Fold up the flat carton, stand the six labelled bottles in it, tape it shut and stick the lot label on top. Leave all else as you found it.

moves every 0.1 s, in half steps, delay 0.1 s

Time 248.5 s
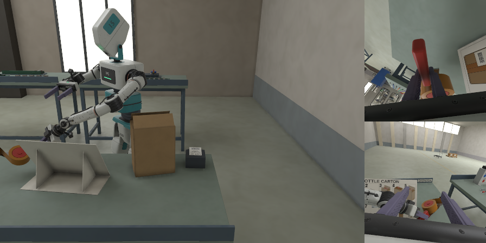C520 R310612659468526409406501533088e284619777 L286682628423564498547553429022e407611635

R602510431499490501500e552512410 L475390433550460524500
R591508439499492501500e549508424 L480384450547462521500
R569506454497494500500e540506446 L484376466545464518500
R543502473497496500500 L489374483542466515500
R519502491 L492372494539468512500
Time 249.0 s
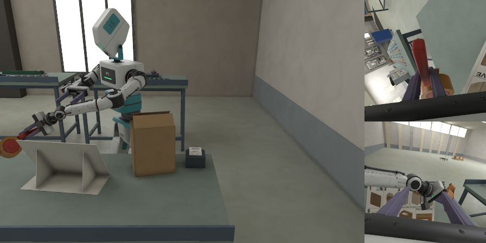C520 R334614642474524407404500527088e298622752 L280648614414551494551585489022e411602632

L496374501541468511500e513432490
R499500501500498500500 L498376510541468508500e509434495
L501378518539468507500e504438499
L505376526538468508500e507438502
L508382534537466510500
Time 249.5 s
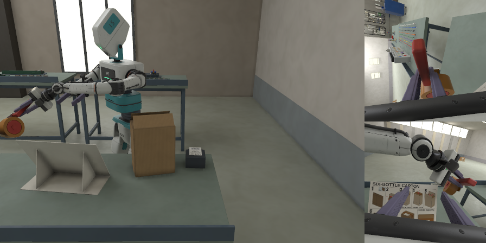C520 R334614642475524406403500526088e298623752 L280614617414550486542583538022e413583631

L510386543537464507500
L511390553537464507500
L515394560535462508500
L518402568537460510500e484440521
L520410577537458510500e479436528
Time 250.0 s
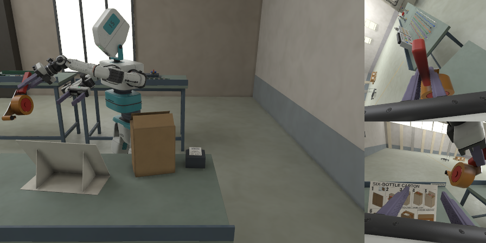C520 R334614642475524406403500526088e298623752 L284588630419552475520566572022e411571634

L524420587538456511500e474438533
L530434596536452512500e468442539
L534448603536450515500e465444544
L536466609538448519500e462448550
L538482610540444522500e456452555
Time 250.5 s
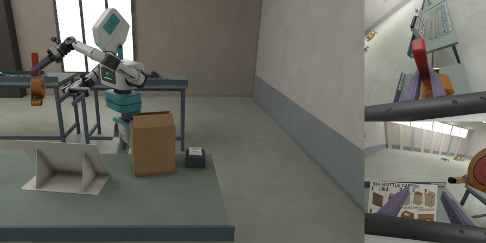C520 R334614642475524406404500526088e298622752 L292569655427555459476535591022e404554644

L541498610542442527500e450458561
L534500594537448525500e455468557
L524494563529460519500e466478546
L515492533519476512500e482486528
L505496511510490505500
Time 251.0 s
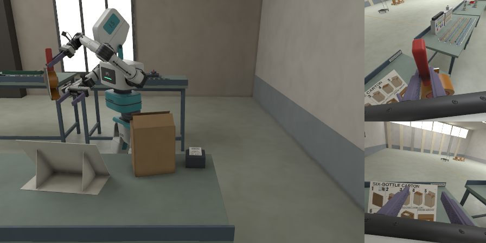C520 R334614642475524406404500526088e298622752 L301567678437557447434498575022e393544658

L501498501
hold
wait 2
L500498500501500501500
B501500505
B502500513
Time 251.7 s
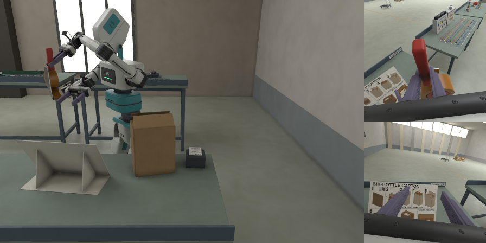C520 R334614642475524406403500526088e298622752 L301567679438558447432495573022e392543660

B503500522
R501500499 B504500530
L503498500 B505500539
R503500500 B506500547
L502498499 B506501554
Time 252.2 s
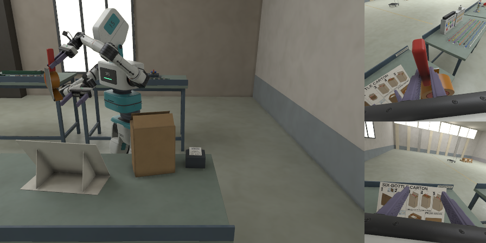C520 R344614635484524404401500517088e298622741 L308567668443558441426495567022e400543658

L502498499 B507501560
R503500498 B508500566
B509500571
B510501574
L503496501 B510501577
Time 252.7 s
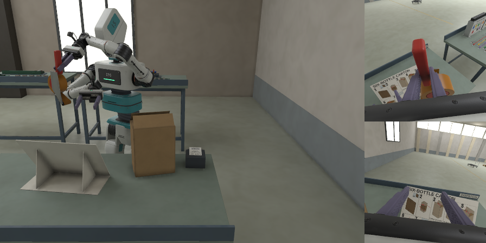C520 R373614622507524403400500493088e303623713 L330567645459558429412495547022e422544657

B510501579
B510501580
R500498502 L500498502 B510501580
B510500579
B510500577
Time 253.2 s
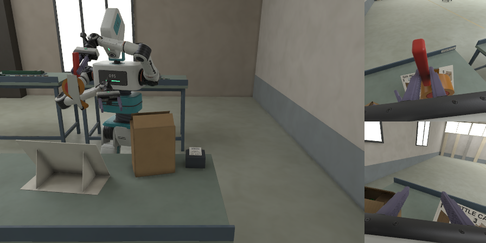C520 R412614615535524410407500464088e318622681 L364567624482558420402495518022e448543663

B509501573
B509501569
B508500564
B507500558
B506501551
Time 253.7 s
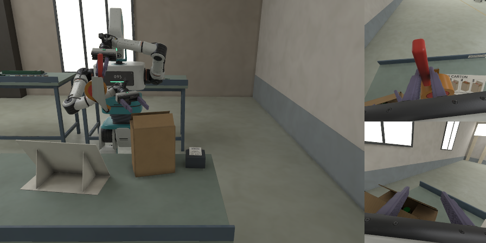C520 R451614620560524424422500438088e343622654 L402567614506558419401495489022e473544678

R498500502 B506501544
B505500536
L496498501 B503500527
B502500519
B501500510
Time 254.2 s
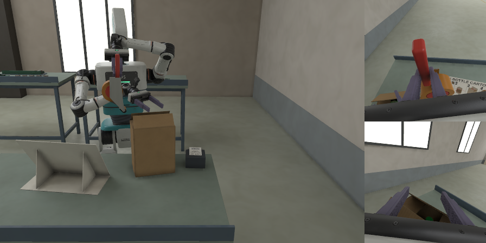C520 R468614626570524433431500428088e354623646 L420567614517558420403495475022e480544685

R498500499
L498498499
hold
hold
hold
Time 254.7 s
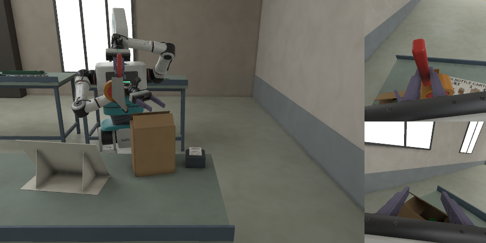C520 R469614627571524434432500426088e355623645 L422567614519558420404495474022e481543686

R490506499500502500500
R479514499
R483530507500502500500
R490544516 L499500502
R495550521 L497514501
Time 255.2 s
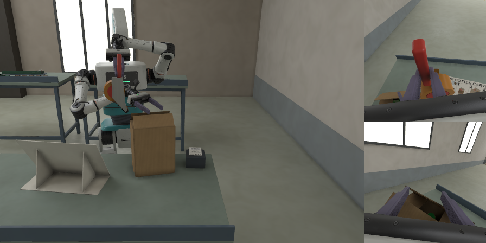C520 R466619628571524433431500427088e353625646 L422567614519558420404495474022e481544686

R494548523e492524512 L495532502
R495560528 L489560502
R493570532 L486580504500502500500
R495560528 L487588502501502496500
R496540511 L487586500502502494500e488524479
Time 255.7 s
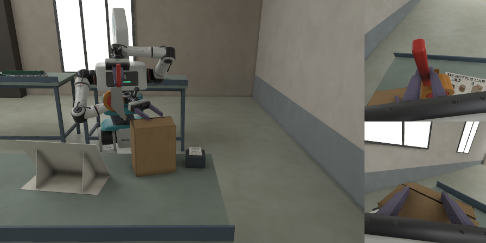C520 R465631633570522432431500428089e350634650 L419585615519557420403496474022e481550681

R497538509 L491568501502502494500
R498530506 L497546501502500494500
R501524503 L509536503
R500520500 L521532505503500497500
L528520505
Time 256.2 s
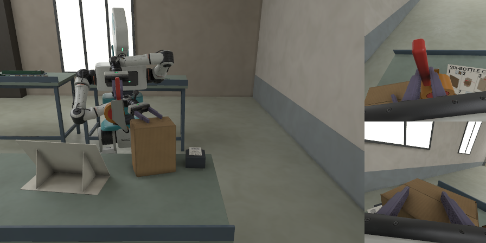C520 R465634634571521433431500427088e349636652 L419598615521557421403501475022e479554678

L527502507500500500500
L521478505499500504500
L521462505499500504500
L523452506498500506500e526482524
L526450505497498508500e529482525
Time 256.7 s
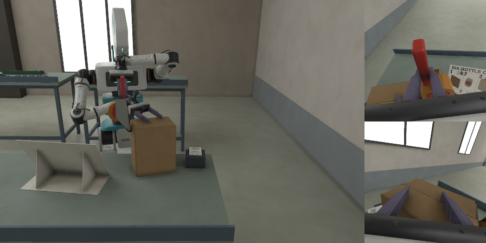C520 R465634634571521433432500427088e349636652 L425593617517557420403494476022e488554682

L524454504498498506500e524486521
L524464504499500504500e523492519
L528476505498500506500e531498521
L533486507497500509500
L535500508497500509500
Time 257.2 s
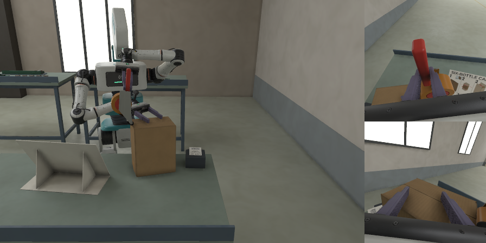C520 R465634635571521433432500427088e349636652 L431585618514557419404488475022e495552687

R499516497 L533512507497500509500
R499500497 L525512507497498508500
R500484500e508482488 L520512505501498504500
R500476517501494503500 L515512501501500503500
R496478541500488500500 L510512501
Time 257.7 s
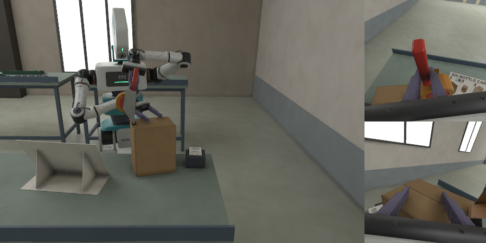C520 R465632635571523434432500427088e350634651 L438586620509555417405479475022e505556692

R493490563500484500500 L508512503502500501500
R491500575502480501500e487504500 L510512501501500503500
R492512561502480501500e479502499 L512514502501500503500
R496520535500486500500e476504502 L516514503501500503500
R499528515500492500500 L524514504501500503500
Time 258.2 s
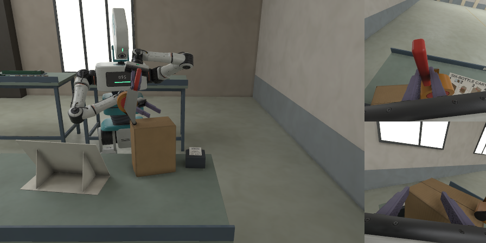C520 R463631651581524446444500417088e346634650 L441586621507554416406475476022e509559694

R501530504 L533516507502500505500
R502520501 L545518511501500509500
L552518514501500509500
L557520513501498509500
R499518496 L557522513501498509500
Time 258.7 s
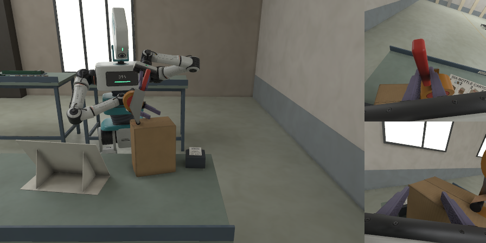C520 R463634653582522448447499415088e343636652 L453587624500552415410463477022e522567706

L559522512501500509500e543534566
L559524512502500507500e538532568
L559524514500500506500e531534568
L559524514500500506500
L561524515502500505500
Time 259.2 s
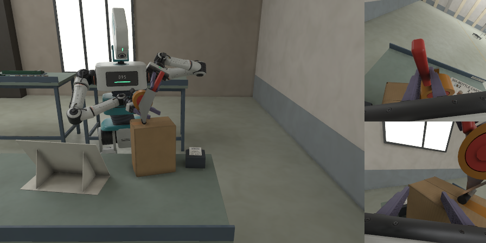C520 R463634653583522448447498415088e343636652 L468589628493548413416451479022e533577726

L563524514502500505500
L563526514502498507500
L559526512502498505500
L535522508503500499500
L515518501
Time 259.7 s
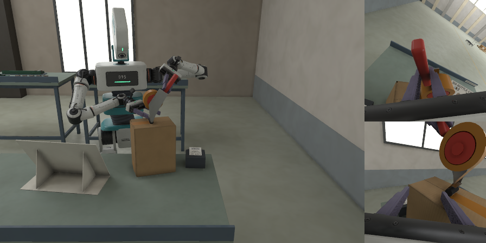C520 R463634653582522448447498415088e343636652 L482591632488545411422441481022e536585745

hold
hold
L526520505504500499500
L551526512503500503500
L563528514502500505500
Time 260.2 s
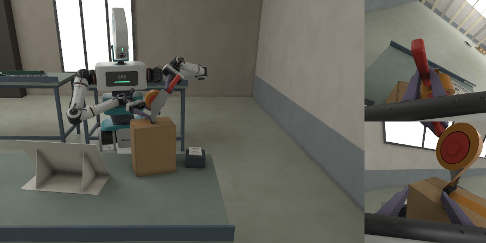C520 R463634653583522448447498415088e343636652 L485592632487544411424438481022e536586748

L561528513502500505500
L561528513502500505500
L559528514502500505500
L559526514503498503500
L557524512503498503500
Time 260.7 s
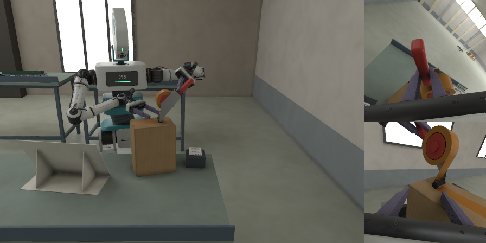C520 R463634653582522448447498415088e343636652 L501595637481539410432428483022e533591766

L554524510501500503500e490510522
L549524511502500501500e492510516
L544522509504500499500e493508513
L540518508503500499500e494506511
L547512510503500499500
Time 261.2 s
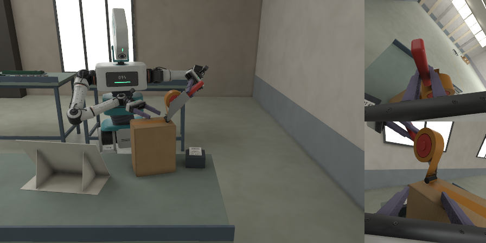C520 R463634653582522448447498415088e344636651 L514598640478535409439423485022e530593773

L557508513504500501500
L555518513501500504500
L545532510497500508500
L527536503497500514500
L513532500497498516500
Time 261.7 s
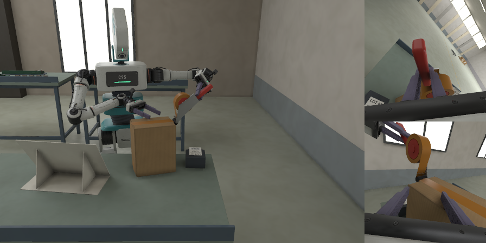C520 R463634653582522448447498415088e343636652 L527604643476534409442419486022e529595776

L497528497495498515500
L489526496495500515500
L491534497495500520500
L496546499495502526500
L502552501495502528500
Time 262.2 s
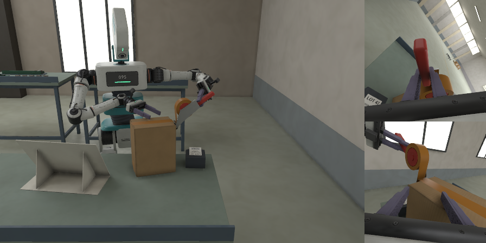C520 R463634653582522448447498415088e343636652 L528613643474528408451414487023e528597778

L506548502493502527500
L520526505
R499516497 L537494511
R499508497 L561448515500500500500
R499494497 L570412518503500492500e506492489
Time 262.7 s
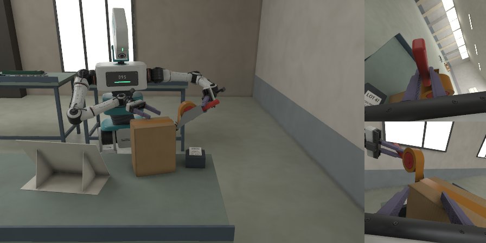C520 R463634652582522448447498415088e343636651 L538617646470522407461408490022e528600777

R492472497506496502500 L559404514504500489500
R483450494502488501500 L545410511501498490500
R460452486500474500500 L537420509501498492500
R441462481500462500500e361416473 L535430508500498494500
R444472485500466500500 L521456505
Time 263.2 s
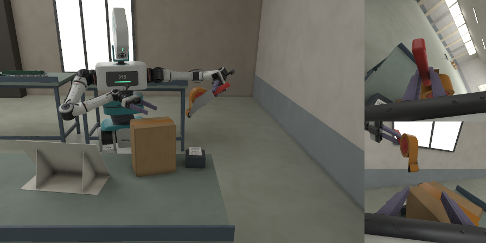C520 R455624650590524464463499407088e326623646 L551595649473529408452413487022e531596772

R461478491503476499500
R482488496 L502498501499500502500
R494498498500496500500
R500502500 L500498500
hold
